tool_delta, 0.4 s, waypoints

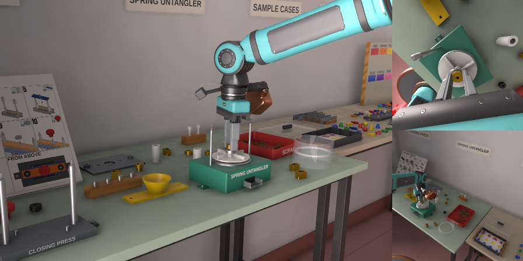R 97 298 1133, -1 100 -1, -32 1 95, 24. Camera 396, 0 23 97, 100 -2 0

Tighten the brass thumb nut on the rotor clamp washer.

R500501500500500501515
